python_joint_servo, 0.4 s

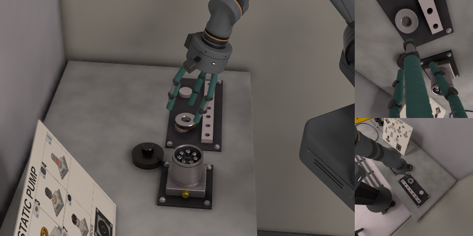R joints 16 -67 28 118 14 22 48, 441 296 968, 9 28 -96, -33 -90 -29, 72. Torso joints 812. Camera -591 926 1880, 68 -40 -62, -49 -87 3
arm.servo_j([0.274, -1.171, 0.496, 2.056, 0.244, 0.380, 0.839])
arm.gripper.move(0.072)
torso.move(0.812)

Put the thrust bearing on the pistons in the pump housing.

arm.servo_j([0.123, -0.888, 0.696, 1.835, -0.078, 0.623, 0.889])
